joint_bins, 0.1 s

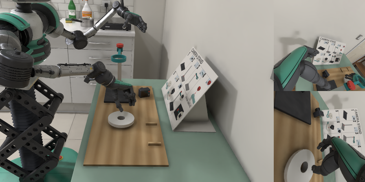R joints 96 68 -107 121 41 -43 17, 517 -211 77, 36 -30 -88, 65 76 0, 55, tips 15 12 124, 24 82 125, 6 82 125, -10 40 66, -21 39 59. L joints 44 41 6 94 87 -83 39, 555 264 331, -2 -89 -46, -100 0 5, 96, tips 15 12 123, 21 -106 124, 4 -106 125, -13 -107 122, -28 -104 102. Torso joints 241. Base. Camera 508 -1166 622, 5 90 -44, 100 -3 5

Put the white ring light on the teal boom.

126 127 128 127 125 129 130 146 128 128 128 128 128 128 128 128 128 128 128 128 128 128 128 128 128 128 128 128 128 128 255 128 128 128 128 128 128 128 128 128 128 128 128 128 128 128 128 128 128 128
